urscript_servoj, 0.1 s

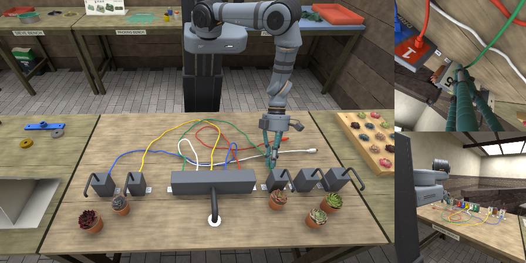R joints -1 -45 73 101 69 -38 91, 631 241 53, 60 -5 -80, -80 7 -60, 11. Torso joints 906. Base. Camera 1082 -66 719, -69 2 -72, 3 100 0
servoj([-0.0224, -0.7928, 1.2665, 1.7596, 1.2059, -0.6713, 1.5808])
rq_move(232)
set_torso([0.906])
set_base([0.000, 0.000, 0.0000])

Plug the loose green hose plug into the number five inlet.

servoj([-0.0239, -0.7800, 1.2688, 1.7471, 1.2026, -0.6666, 1.5675])
rq_move(255)
set_base([0.000, 0.000, 0.0004])
